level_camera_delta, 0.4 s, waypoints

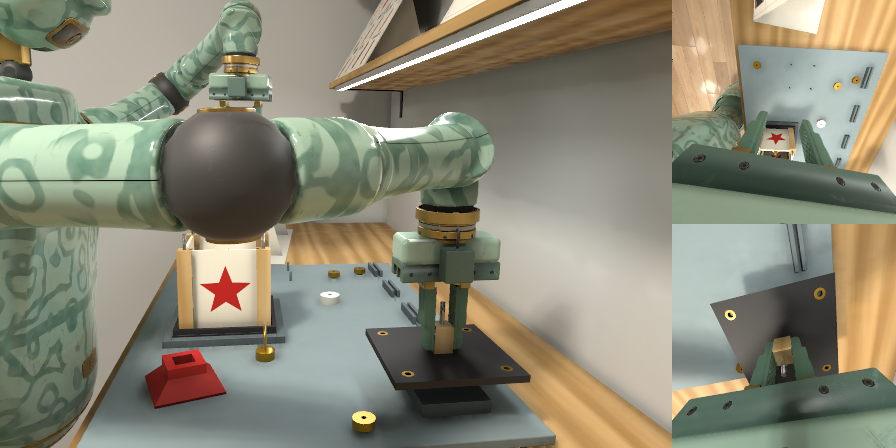R 126 238 577, 1 100 0, 99 -1 16, 21. L -180 30 1024, 0 100 0, 100 0 -3, 46. Base. Camera 322, 0 18 98, 100 -2 0

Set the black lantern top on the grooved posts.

R408400580500500500479 L500500500 B500500500
